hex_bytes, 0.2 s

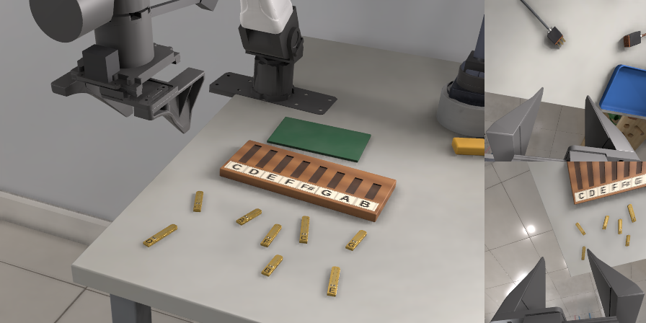R -87 367 700, 3 100 4, 88 -1 -47, 75. L 440 375 433, 1 100 4, 93 1 -37, 75. Camera 481, 2 52 85, 100 -3 0

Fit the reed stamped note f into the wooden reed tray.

800800800800800800162800800800800800800000
